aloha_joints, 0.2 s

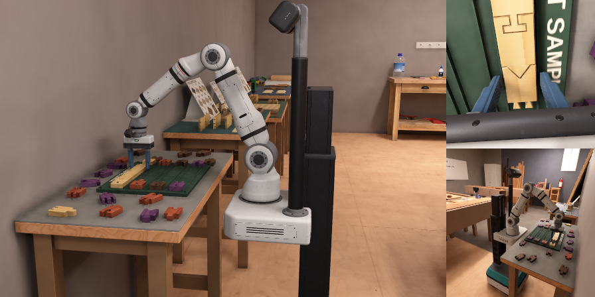R joints 2 20 109 0 52 -93, 542 -18 36, -1 0 -100, 100 2 -1, 54. Torso joints 388. Base. Camera -129 1768 505, 18 -96 -21, -98 -18 0
[0.039, 0.345, 1.902, 0.006, 0.901, -1.629, 0.49, 0.388, 0.000, 0.000, 0.000]

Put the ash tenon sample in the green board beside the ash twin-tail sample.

[0.036, 0.320, 1.880, 0.005, 0.947, -1.617, 0.49, 0.388, 0.000, 0.000, 0.000]
